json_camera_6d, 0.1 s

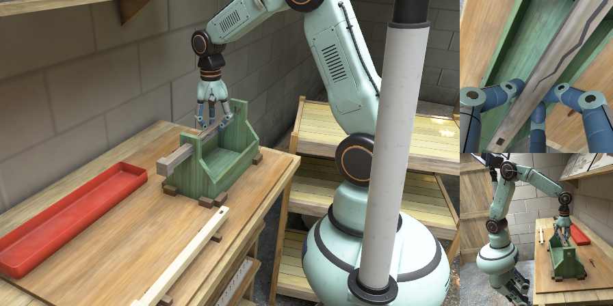R -50 -80 1158, 2 88 47, -90 -19 40, 18, tips 0 -24 147, 10 9 143, -10 9 143. Base. Camera 676, 4 -87 -48
{"arm": {"position": [-0.050, -0.080, 1.158], "rotation": [-0.443, 0.427, -0.789, -0.896, -0.188, 0.401], "gripper": 0.018, "thumb": [0.000, -0.024, 0.147], "index": [0.010, 0.009, 0.143], "middle": [-0.010, 0.009, 0.143]}, "base": [0.000, 0.000, 0.000]}

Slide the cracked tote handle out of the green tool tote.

{"arm": {"position": [-0.071, -0.060, 1.121], "rotation": [-0.442, 0.420, -0.792, -0.897, -0.188, 0.401], "gripper": 0.003, "thumb": [0.000, -0.007, 0.139], "index": [0.010, -0.003, 0.140], "middle": [-0.010, -0.002, 0.140]}, "base": [0.000, 0.000, 0.000]}
